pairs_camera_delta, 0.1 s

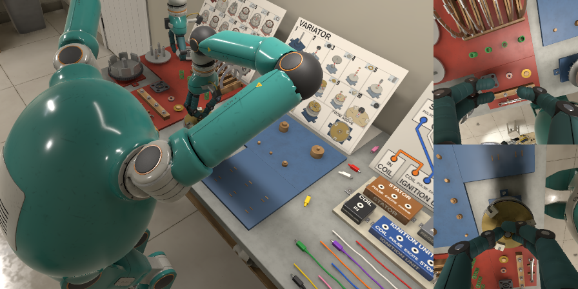R -41 -93 1017, -4 70 71, -83 37 -42, 3, tips 0 -11 140, 12 2 139, -12 17 145. L -126 -303 1161, -3 71 71, 32 68 -66, 32, tips 0 25 130, 12 -24 131, -12 -24 131. Base. Camera 1644, 4 -70 -71

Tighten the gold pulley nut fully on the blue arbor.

R: position x=+0 y=+0 z=-1 rotation rx=-0.1 ry=+1.6 rz=+1.6 grip=-3 thumb thumb_x=+0 thumb_y=+8 thumb_z=-2 index index_x=+0 index_y=+1 index_z=+2 middle middle_x=+0 middle_y=-17 middle_z=-5 | L: position x=+0 y=+0 z=+0 grip=+1 thumb thumb_x=+0 thumb_y=+0 thumb_z=+0 index index_x=+0 index_y=+0 index_z=+0 middle middle_x=+0 middle_y=+1 middle_z=+0 | base forward=+0 left=+0 turn_left=+0.0
